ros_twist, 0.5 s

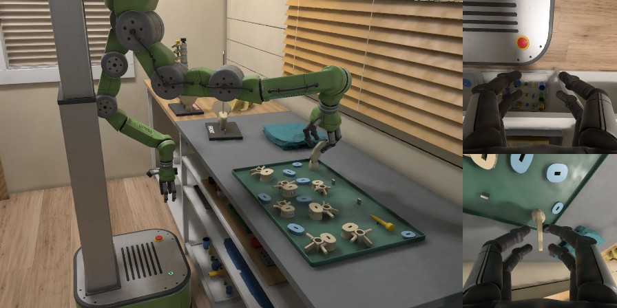R 611 -388 863, 16 38 -91, -51 83 25, 29, tips 19 -22 147, 18 22 147, -18 22 147, -18 -22 147. L 207 188 437, 0 0 -100, 0 100 0, 59, tips 18 38 146, 18 -38 147, -18 -38 147, -18 38 147. Base. Camera -90 -1402 1320, 33 86 -39, 94 -35 2

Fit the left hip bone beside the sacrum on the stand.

right_twist: {linear: {x: 0.005, y: 0.015, z: -0.032}, angular: {x: 0.00, y: -0.01, z: 0.00}}
right_gripper: {position: 0.012}
right_thumb: {thumb_x: 0.000, thumb_y: 0.020, thumb_z: 0.000}
right_index: {index_x: 0.000, index_y: -0.019, index_z: 0.000}
right_middle: {middle_x: 0.000, middle_y: -0.015, middle_z: 0.000}
right_ring: {ring_x: 0.000, ring_y: 0.019, ring_z: 0.000}
left_twist: {linear: {x: 0.000, y: 0.000, z: 0.000}, angular: {x: 0.00, y: 0.00, z: 0.00}}
left_gripper: {position: 0.060}
left_thumb: {thumb_x: 0.000, thumb_y: 0.000, thumb_z: 0.000}
left_index: {index_x: 0.000, index_y: 0.000, index_z: 0.000}
left_middle: {middle_x: 0.000, middle_y: 0.000, middle_z: 0.000}
left_ring: {ring_x: 0.000, ring_y: 0.000, ring_z: 0.000}
cmd_vel: {linear: {x: 0.000, y: 0.000}, angular: {z: 0.000}}
